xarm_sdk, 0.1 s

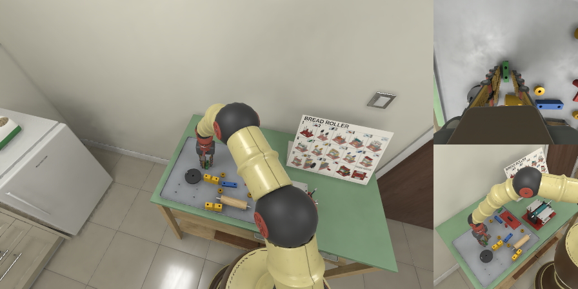R 656 205 33, -1 0 -100, -12 -99 1, 28. Base. Camera 56 190 974, 61 -4 -79, -6 -100 0
arm.set_servo_cartesian([656.2, 204.8, 33.0, 179.7, 0.3, -7.1])
arm.set_gripper_position(182)
base.move(0.0, 0.0, 0.0)

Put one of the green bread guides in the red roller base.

arm.set_servo_cartesian([656.6, 205.0, 24.7, 179.8, 0.2, -7.1])
arm.set_gripper_position(1)
base.move(0.2, -0.2, 0.0)
